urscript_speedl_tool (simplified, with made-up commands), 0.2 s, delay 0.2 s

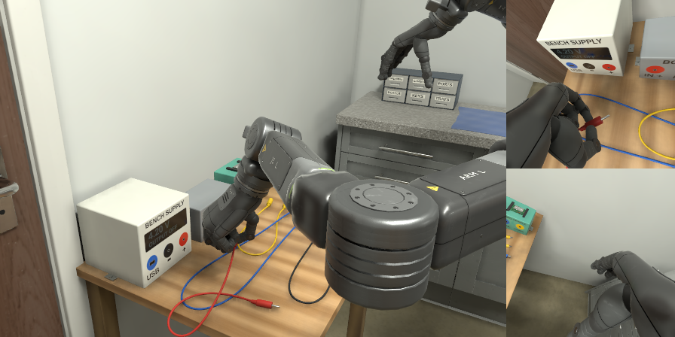R 351 197 1001, 0 100 0, -66 0 75, 96, tips 15 -12 123, 21 106 124, 4 106 125, -13 107 122, -28 104 102. L -28 438 668, 21 96 18, 95 -25 18, 0, tips 18 -36 106, 19 -55 108, 6 -45 62, -10 -43 56, -22 -42 51. Base. Camera 501, 0 39 92, 100 -1 0

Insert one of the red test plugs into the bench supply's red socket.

right: speedl(in_tool([0.000, 0.003, 0.001, 0.00, 0.00, 0.00]), a=5)
right: rq_move(0)
right: set_thumb([0.000, 0.000, 0.000])
right: set_index([0.000, 0.000, 0.000])
right: set_middle([0.000, 0.000, 0.000])
right: set_ring([0.000, 0.000, 0.000])
right: set_little([0.000, 0.000, 0.000])
left: speedl(in_tool([0.034, 0.001, 0.010, 0.09, 0.35, -1.25]), a=5)
left: rq_move(255)
left: set_thumb([0.000, 0.000, 0.000])
left: set_index([0.000, 0.000, 0.000])
left: set_middle([0.000, 0.000, 0.000])
left: set_ring([0.000, 0.000, 0.000])
left: set_little([0.000, 0.000, 0.000])
set_base([0.000, 0.000, 0.00])
